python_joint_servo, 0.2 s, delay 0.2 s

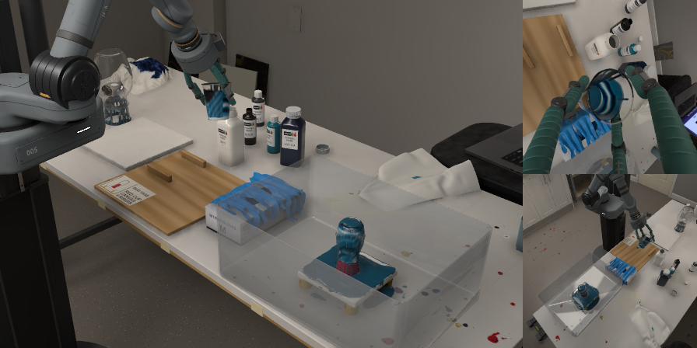R joints -16 -77 26 121 -44 -1 118, 186 517 263, -4 55 -84, -32 79 53, 76. Torso joints 829. Base. Camera 1265 -684 904, -54 69 -48, 79 62 0
arm.servo_j([-0.272, -1.345, 0.462, 2.112, -0.772, -0.016, 2.064])
arm.gripper.move(0.076)
torso.move(0.829)
base.move(0.000, 0.000, 0.000)

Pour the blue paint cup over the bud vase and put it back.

arm.servo_j([-0.225, -1.498, 0.650, 1.955, -0.770, -0.231, 2.167])
arm.gripper.move(0.074)
torso.move(0.827)
